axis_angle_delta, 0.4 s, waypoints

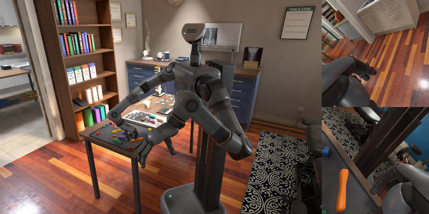R 412 -215 67, -4 1 -100, -89 45 4, 22, tips 17 20 124, 26 72 125, 6 44 74, -13 40 66. L 422 455 399, 0 0 -100, -100 0 0, 96, tips 17 13 122, 29 -106 123, 6 -107 125, -18 -107 121. Base. Camera 586 1006 833, -28 -87 -39, -95 31 -1

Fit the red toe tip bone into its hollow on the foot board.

right position: 2.2 4.1 -1.6; rotation: -0.01 0.00 1.00 3.9; gripper: 2.2; thumb: 0.0 0.0 0.0; index: 0.0 0.0 0.0; middle: 0.0 0.0 0.0; ring: 0.0 0.0 0.0
left position: 0.0 0.0 0.0
base: 0.0 0.0 0.0
